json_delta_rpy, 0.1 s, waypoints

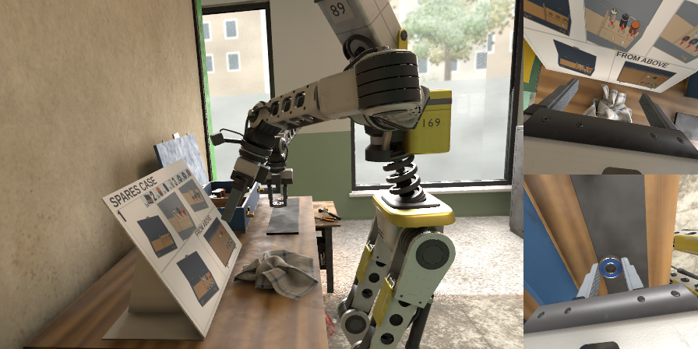R 343 -214 46, 0 0 -100, -100 5 0, 38. L 431 276 181, 42 -2 -91, -5 -100 0, 110. Base. Camera 310 1045 403, 7 -98 -19, -100 -5 -6

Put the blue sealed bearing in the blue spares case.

{"right": {"position": {"x": 8.8, "y": -6.2, "z": 39.0}, "rotation": {"roll": -0.2, "pitch": 0.2, "yaw": 0.1}, "grip": 0.28}, "left": {"position": {"x": -1.1, "y": -0.5, "z": 0.3}, "rotation": {"roll": -0.3, "pitch": 0.0, "yaw": 0.0}}, "base": {"forward": 0.0, "left": 0.0, "turn_left": -0.1}}
